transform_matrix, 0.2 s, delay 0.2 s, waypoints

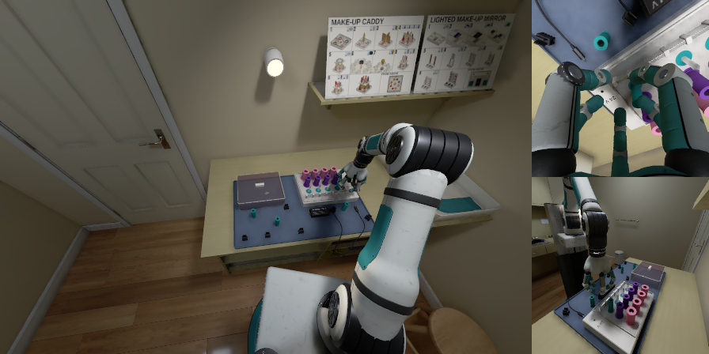R 635 -126 159, 0 -1 -100, 95 30 0, 48, tips 0 -32 147, 30 -10 146, 19 25 146, -19 25 147, -30 -10 146. Base. Camera 20 199 868, 64 10 -76, 16 -99 0
matrix: -0.304 0.953 0.004 0.635 0.953 0.304 -0.006 -0.126 -0.007 0.002 -1.000 0.159; gripper: 0.048; thumb: 0.000 -0.032 0.147; index: 0.030 -0.010 0.146; middle: 0.019 0.025 0.146; ring: -0.019 0.025 0.147; little: -0.030 -0.010 0.146
base: 0.000 0.000 0.000

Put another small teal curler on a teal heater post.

matrix: -0.288 0.958 -0.001 0.581 0.958 0.288 0.001 -0.143 0.002 -0.001 -1.000 0.123; thumb: 0.000 -0.032 0.146; index: 0.031 -0.010 0.147; middle: 0.019 0.026 0.146; ring: -0.019 0.025 0.146; little: -0.029 -0.010 0.146
base: 0.000 0.001 0.000
